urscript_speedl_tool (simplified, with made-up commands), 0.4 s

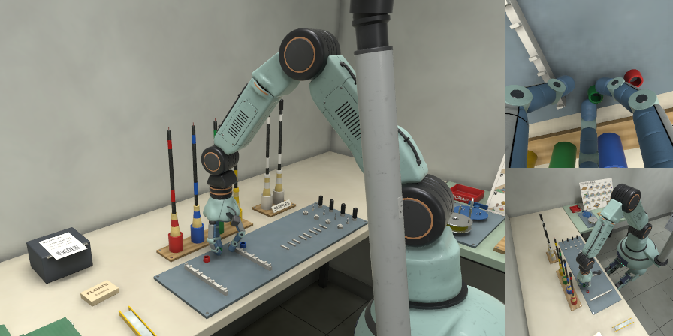R -78 578 1014, 0 100 0, -100 0 4, 24, tips 0 -25 147, 15 8 150, -15 9 150. Base. Camera 603, 0 33 94, 100 -1 0

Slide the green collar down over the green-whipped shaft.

speedl(in_tool([-0.036, -0.003, -0.203, 0.04, 0.02, 0.47]), a=5)
rq_move(239)
set_thumb([0.000, 0.000, 0.000])
set_index([0.000, 0.000, 0.000])
set_middle([0.000, 0.000, 0.000])
set_base([0.000, 0.000, 0.000])
